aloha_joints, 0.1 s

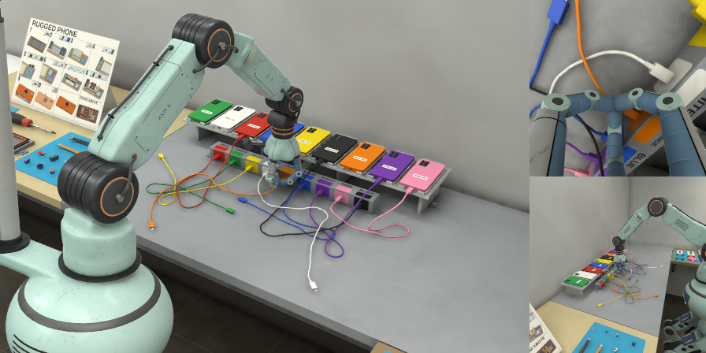R joints 12 41 87 3 46 -9, 522 -114 22, -4 1 -100, 100 -9 -4, 2, tips 0 -12 132, 8 -1 133, -6 -1 133. Torso joints 245. Base. Camera -874 -842 1019, 74 41 -53, 48 -87 0
[0.207, 0.719, 1.511, 0.054, 0.794, -0.157, 0.01, 0.000, -0.012, 0.132, 0.008, -0.001, 0.133, -0.006, -0.001, 0.133, 0.245, 0.000, 0.000, 0.000]

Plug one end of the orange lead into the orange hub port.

[0.207, 0.723, 1.499, 0.054, 0.798, -0.158, 0.00, 0.000, -0.009, 0.130, 0.000, 0.000, 0.129, 0.001, -0.001, 0.129, 0.246, 0.000, 0.000, 0.000]
